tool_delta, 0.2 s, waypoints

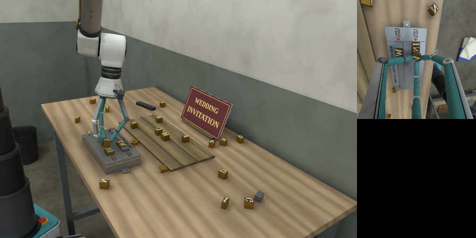R -223 450 859, -12 99 -9, -99 -13 -7, 16, tips 0 -18 199, 16 10 200, -6 4 196. Base. Camera 529, 1 40 92, 100 -3 0

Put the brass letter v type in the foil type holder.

R497498505499500503485t500508498i493489496m500500500
